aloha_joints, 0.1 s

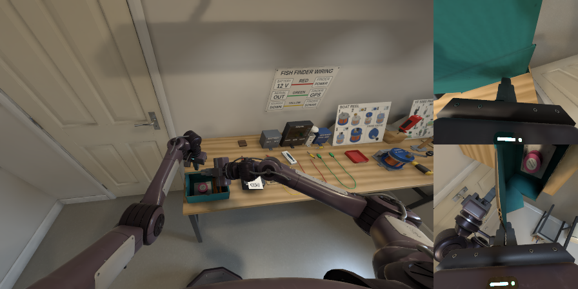R joints 37 47 -59 108 -30 -8 8, 511 1 248, 40 77 -51, -79 0 -62, 2. L joints 43 -10 -10 49 -39 -91 29, 616 42 146, 2 0 -100, 40 92 0, 0. Torso joints 889. Base. Camera 139 -11 783, 71 -8 -70, -12 -99 0
[0.742, -0.170, -0.171, 0.847, -0.681, -1.586, 0.506, 0.00, 0.649, 0.823, -1.030, 1.882, -0.530, -0.143, 0.140, 0.02, 0.889, 0.000, 0.000, 0.000]

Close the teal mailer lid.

[0.725, -0.169, -0.172, 0.867, -0.687, -1.591, 0.512, 0.00, 0.582, 0.847, -1.052, 1.915, -0.385, -0.160, -0.012, 0.00, 0.889, 0.000, 0.000, 0.000]
